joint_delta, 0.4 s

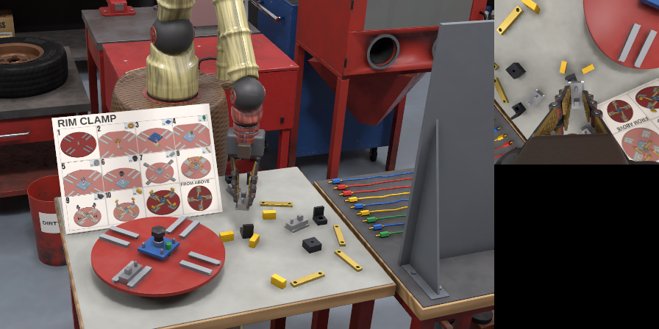R joints -3 15 35 96 0 33 30, 558 27 111, 1 0 -100, -47 -88 -1, 23. Torso joints 312. Base. Camera 2006 -618 1041, -81 36 -47, 39 92 4

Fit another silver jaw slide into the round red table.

R606478510528489488584490 B500500500
